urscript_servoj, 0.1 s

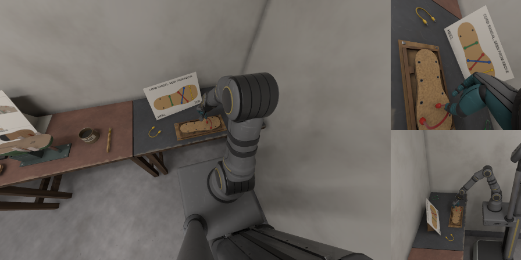R joints 4 16 0 127 13 12 -47, 444 -20 114, -11 -30 -95, 87 42 -24, 10, tips 13 23 104, 13 55 106, 5 37 62. Torso joints 565. Base. Camera 5 143 741, 49 -12 -86, -24 -97 0
servoj([0.0679, 0.2803, 0.0037, 2.2143, 0.2230, 0.2018, -0.8214])
rq_move(223)
set_thumb([0.013, 0.023, 0.104])
set_index([0.013, 0.055, 0.106])
set_middle([0.005, 0.037, 0.062])
set_torso([0.565])
set_base([0.000, 0.000, 0.0000])

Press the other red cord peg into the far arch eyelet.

servoj([-0.3790, 0.3768, -0.3676, 2.2446, -0.0126, 0.0498, -0.5865])
set_thumb([0.013, 0.023, 0.105])
set_index([0.013, 0.056, 0.105])
set_base([0.000, 0.000, 0.0004])
